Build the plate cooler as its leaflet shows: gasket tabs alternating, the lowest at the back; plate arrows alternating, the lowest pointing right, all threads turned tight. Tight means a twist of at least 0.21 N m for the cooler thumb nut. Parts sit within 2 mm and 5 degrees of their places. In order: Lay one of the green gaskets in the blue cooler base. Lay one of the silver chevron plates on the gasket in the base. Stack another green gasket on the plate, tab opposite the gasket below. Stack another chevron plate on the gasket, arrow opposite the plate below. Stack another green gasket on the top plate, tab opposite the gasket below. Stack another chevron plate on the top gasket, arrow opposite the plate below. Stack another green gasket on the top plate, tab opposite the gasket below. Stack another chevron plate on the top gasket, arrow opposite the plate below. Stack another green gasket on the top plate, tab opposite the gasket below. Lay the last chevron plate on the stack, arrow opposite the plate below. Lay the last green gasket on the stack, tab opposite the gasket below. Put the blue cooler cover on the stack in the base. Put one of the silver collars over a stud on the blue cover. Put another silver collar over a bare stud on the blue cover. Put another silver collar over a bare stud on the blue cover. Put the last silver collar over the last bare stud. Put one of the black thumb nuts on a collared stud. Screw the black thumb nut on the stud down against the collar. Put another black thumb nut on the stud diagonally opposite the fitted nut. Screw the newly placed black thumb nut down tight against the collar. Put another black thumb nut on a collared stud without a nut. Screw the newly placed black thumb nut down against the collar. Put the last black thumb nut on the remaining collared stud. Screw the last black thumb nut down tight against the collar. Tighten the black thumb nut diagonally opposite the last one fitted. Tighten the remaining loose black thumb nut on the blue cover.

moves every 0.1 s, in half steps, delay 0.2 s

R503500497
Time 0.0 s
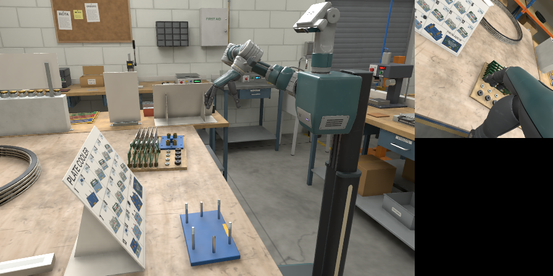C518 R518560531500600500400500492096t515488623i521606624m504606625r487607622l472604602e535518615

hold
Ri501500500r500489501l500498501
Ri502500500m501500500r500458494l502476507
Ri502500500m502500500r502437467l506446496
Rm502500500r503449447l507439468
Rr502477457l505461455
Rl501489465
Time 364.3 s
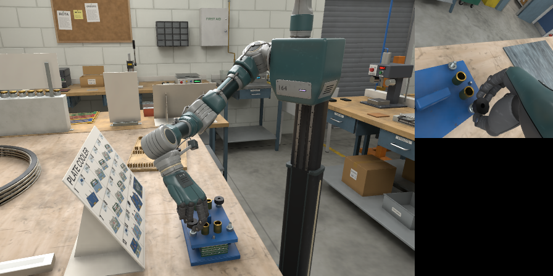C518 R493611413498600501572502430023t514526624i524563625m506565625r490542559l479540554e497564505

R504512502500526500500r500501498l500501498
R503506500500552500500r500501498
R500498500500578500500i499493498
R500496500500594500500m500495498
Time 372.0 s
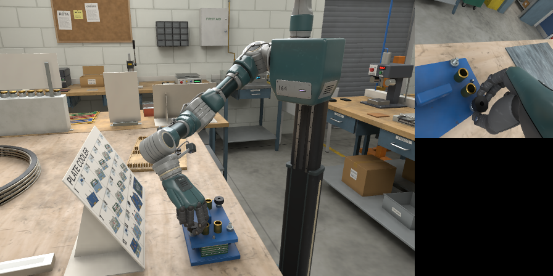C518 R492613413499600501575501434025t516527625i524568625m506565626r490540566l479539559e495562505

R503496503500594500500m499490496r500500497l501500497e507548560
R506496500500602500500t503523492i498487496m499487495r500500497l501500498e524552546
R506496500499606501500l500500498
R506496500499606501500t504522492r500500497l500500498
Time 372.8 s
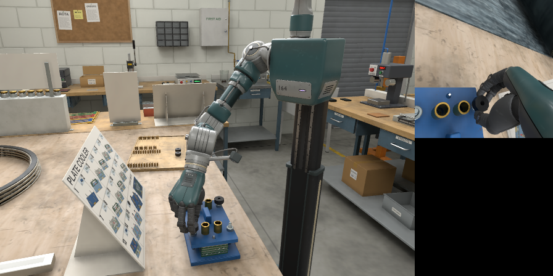C518 R493613414499600501455500411021t514530624i525567625m505565625r490540560l479539554e504578518

R503496500501474501500t500499500i500502500m500502500r500500501
R500498500501428501500t500498500i500502500m500502500
R500498500500406500500i500502500
R499500499500396500500i500501500
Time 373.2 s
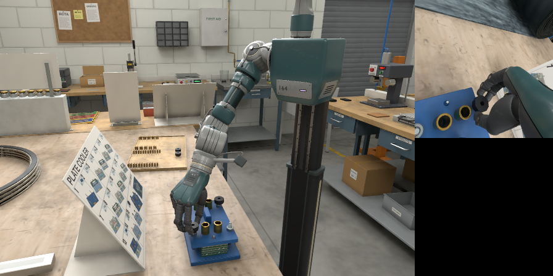C518 R493612414499600501448500414026t513528624i525569625m505568625r490540561l479539555e508580515

R500500497500394500500t501498500i500499500r500500501l501500502
R500500497500394500500i499499500m501500500r500500502l500500502
R501500499500394500500t502499501i499500500m501499500r500500504l500500504
R504498499499402499500t501503501i499495500m501495500
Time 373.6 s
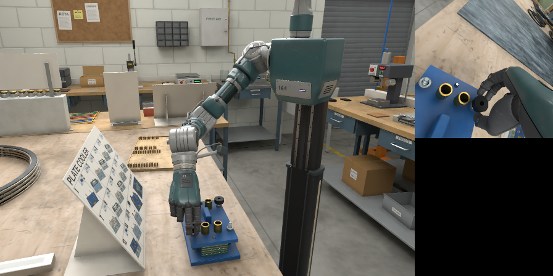C518 R492613414498600502519502402028t514526624i525570625m505569625r490540562l479539556e497572517

R506498497499418499500t501504500m500495500
R506498500499444499500t500505500m500496500
Rt500504499i500499499m500499499
Rt501514496i499495498m500496497r500500498l500500498
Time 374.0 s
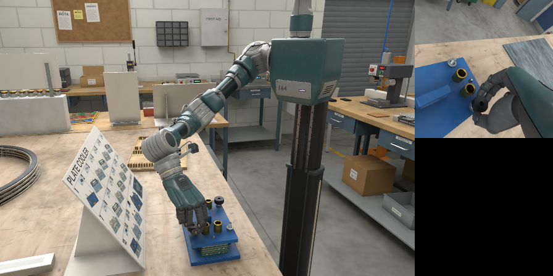C518 R492613413498600501574502433024t515527625i524567626m506565626r490540565l478539559e495563506

Rt502522493i499491497m499491496r500500497l501500497
Rt503523492i499488497m499489496
R504498502500516500500m500489496r500500497l501501497
R504496502500542500500t503523492i498486497m500488496r500500497
